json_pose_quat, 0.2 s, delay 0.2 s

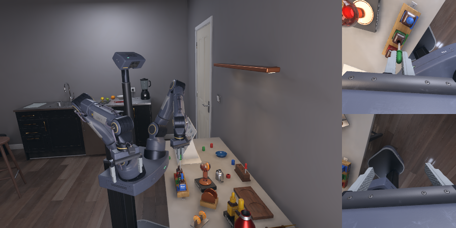R 239 -411 328, 0 0 -100, -50 -87 0, 110. L 302 34 212, 0 0 -100, -63 -77 0, 11. Base. Camera 759 -1059 808, -41 88 -26, 91 41 -4
{"right": {"position": [0.239, -0.411, 0.328], "rotation": [0.001, -0.966, 0.259, 0.000], "gripper": 0.110}, "left": {"position": [0.302, 0.034, 0.212], "rotation": [0.001, 0.942, -0.336, -0.001], "gripper": 0.011}, "base": [0.000, 0.000, 0.000]}

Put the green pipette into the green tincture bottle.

{"right": {"position": [0.240, -0.411, 0.328]}, "left": {"position": [0.302, 0.035, 0.203], "rotation": [-0.001, 0.942, -0.336, 0.007], "gripper": 0.009}}
